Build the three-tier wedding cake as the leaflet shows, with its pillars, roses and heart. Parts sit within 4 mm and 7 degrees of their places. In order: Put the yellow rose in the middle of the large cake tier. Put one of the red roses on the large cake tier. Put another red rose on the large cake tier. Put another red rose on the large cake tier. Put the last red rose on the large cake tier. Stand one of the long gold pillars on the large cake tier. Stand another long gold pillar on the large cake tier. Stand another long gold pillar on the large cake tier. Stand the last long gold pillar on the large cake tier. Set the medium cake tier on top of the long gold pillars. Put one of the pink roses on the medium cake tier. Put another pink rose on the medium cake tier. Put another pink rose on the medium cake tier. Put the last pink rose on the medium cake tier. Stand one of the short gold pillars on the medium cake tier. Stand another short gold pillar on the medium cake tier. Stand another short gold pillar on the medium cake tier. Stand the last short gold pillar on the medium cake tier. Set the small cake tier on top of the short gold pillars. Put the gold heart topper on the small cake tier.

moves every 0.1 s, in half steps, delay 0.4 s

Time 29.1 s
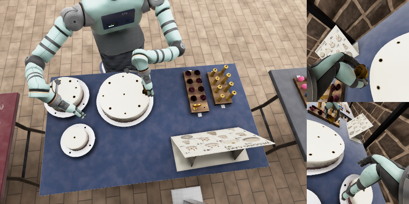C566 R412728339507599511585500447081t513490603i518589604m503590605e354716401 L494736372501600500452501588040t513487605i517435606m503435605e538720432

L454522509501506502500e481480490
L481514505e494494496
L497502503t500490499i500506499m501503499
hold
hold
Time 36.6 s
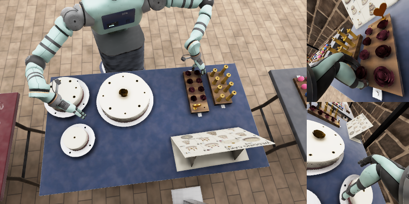C566 R413727339507599511585500447081t513490603i518589604m503590605e354716400 L582764422500600500422500562039t512488605i517436606m504436605e586700506

L499498503t501492499i500505499m500502499
Lt501491498m500503499
Lt501494499
Lt500493499i500506499m500504500
hold
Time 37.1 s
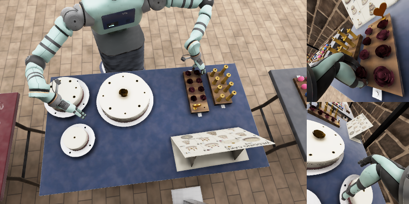C566 R413728339507599511585500447081t513490603i518589604m503590605e354716400 L582764422500600500422500562035t513486605i518438606m504438605e586700506

L498496501i500506499
hold
hold
L498476501
L496450500
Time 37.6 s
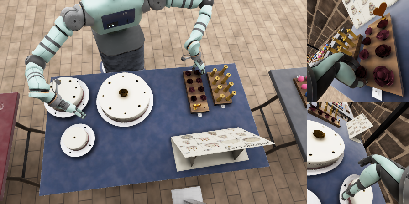C566 R413728339507599511585500447081t513490603i518589604m503590605e354716400 L582764422500600500422500562032t512484604i518440605m503440605e586700506

L484428491500502500500
L466422479500504500500
L443440462500508500500
L425464449500510500500t502492499i499506499m500503499
L417478444500512500500
